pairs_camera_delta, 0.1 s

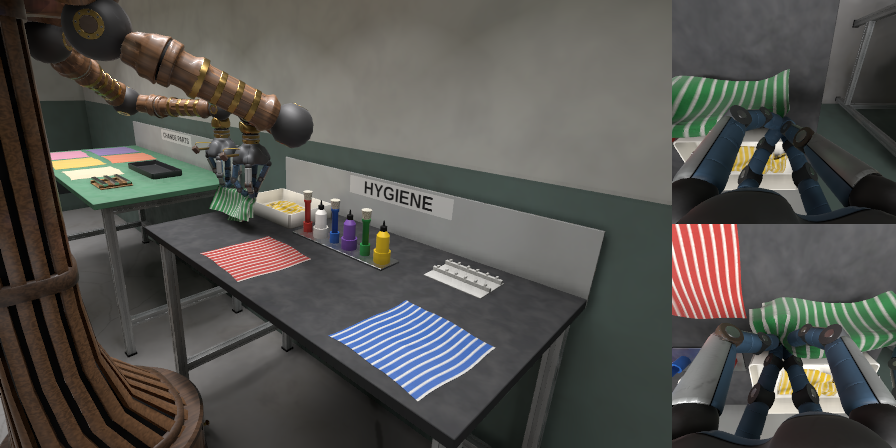R -297 -111 1474, -2 94 33, 2 -33 94, 4, tips 0 -24 173, 24 -4 176, 6 0 179, -2 -8 180. L -432 -157 1599, -2 94 34, -100 -3 1, 0, tips 0 3 180, 15 0 172, 4 -11 174, -9 -7 183. Base. Camera 529, 2 -94 -33

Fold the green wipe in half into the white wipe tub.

R: position x=+9 y=-14 z=+1 rotation rx=-0.1 ry=+0.0 rz=+0.0 grip=-4 thumb thumb_x=+0 thumb_y=+16 thumb_z=-10 index index_x=-36 index_y=+4 index_z=-24 middle middle_x=-6 middle_y=-44 middle_z=-36 ring ring_x=+47 ring_y=+8 ring_z=-38 | L: position x=+9 y=-14 z=+0 rotation rx=+0.0 ry=+0.0 rz=+0.1 thumb thumb_x=+0 thumb_y=-18 thumb_z=-11 index index_x=-7 index_y=+0 index_z=-4 middle middle_x=-4 middle_y=+13 middle_z=-8 ring ring_x=+31 ring_y=+7 ring_z=-18 | base forward=+0 left=+0 turn_left=+0.0
